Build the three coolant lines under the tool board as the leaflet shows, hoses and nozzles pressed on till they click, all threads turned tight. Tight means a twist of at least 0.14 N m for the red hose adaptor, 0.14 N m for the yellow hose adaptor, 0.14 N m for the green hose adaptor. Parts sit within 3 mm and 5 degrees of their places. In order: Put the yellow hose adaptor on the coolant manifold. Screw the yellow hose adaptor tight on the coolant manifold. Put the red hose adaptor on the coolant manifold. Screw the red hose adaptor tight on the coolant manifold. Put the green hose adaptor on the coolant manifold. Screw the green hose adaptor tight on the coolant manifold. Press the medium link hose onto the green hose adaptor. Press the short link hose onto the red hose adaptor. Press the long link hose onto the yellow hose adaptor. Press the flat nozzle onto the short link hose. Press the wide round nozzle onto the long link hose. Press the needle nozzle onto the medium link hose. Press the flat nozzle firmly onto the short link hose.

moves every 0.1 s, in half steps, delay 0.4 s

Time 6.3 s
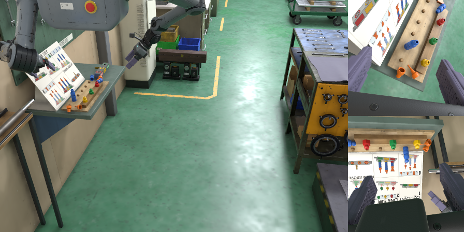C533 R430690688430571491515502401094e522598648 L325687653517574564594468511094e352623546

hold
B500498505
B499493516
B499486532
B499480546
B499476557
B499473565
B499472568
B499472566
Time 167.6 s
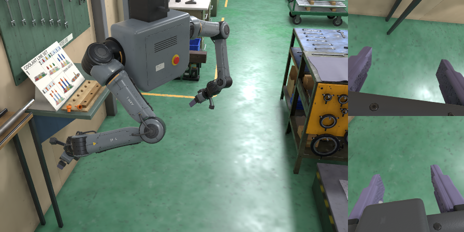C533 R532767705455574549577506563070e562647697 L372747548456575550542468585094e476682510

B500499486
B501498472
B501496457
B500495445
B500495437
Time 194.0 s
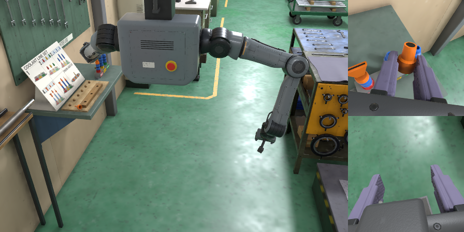C533 R617767607515574565596505471070e627647578 L377702786436555553566504575026e386665671

L488514503514498515500
L496514501
hold
hold
hold
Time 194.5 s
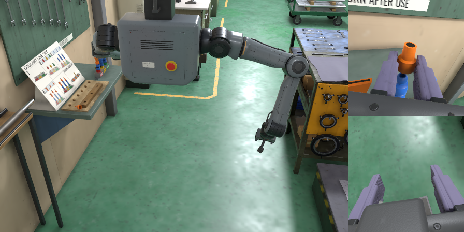C533 R617767607515574565596505471070e627647578 L368706787416514552553500585026e399664678

L500504500
L500508500500502502500
L502514500
L502516500
L500516500
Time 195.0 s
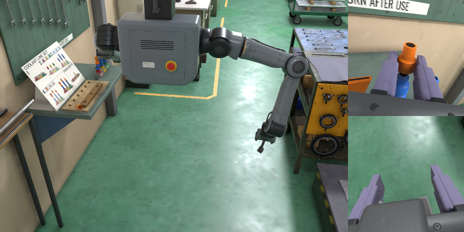C533 R617767607515574565596505471070e627647578 L367707787415511552552499585026e403665678

L500516500
L500512500
L500508500500500500500
hold
hold
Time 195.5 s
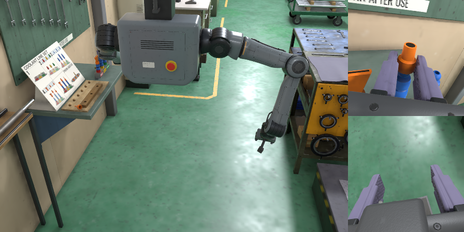C533 R617767607515574565596505471070e627647578 L368711787416510553553500585026e407667678

L500512500
L501520498
L503526495495502497500
L503528495493502496500
L505524495
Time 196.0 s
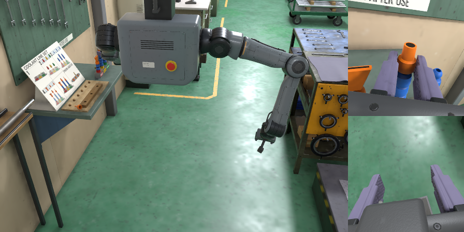C533 R617767607515574565596506471070e627647578 L368712787415509553553499585026e410668678

hold
hold
hold
L501510498497502497500
L500498500500500498500
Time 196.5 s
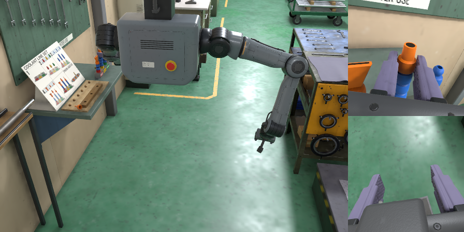C533 R617767608515574565596506471070e627647578 L368714787415509553553500585026e412668678

L499496502502500500500
L499496502
hold
hold
hold
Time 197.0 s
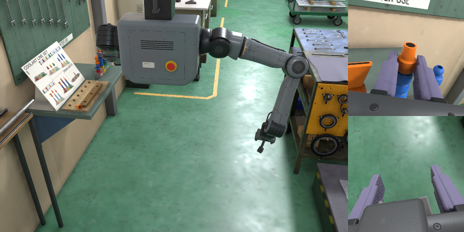C533 R617767607515574565596505471070e627647578 L368714787415509553553500585026e411668678

L499496502500500500513
hold
hold
hold
hold
hold
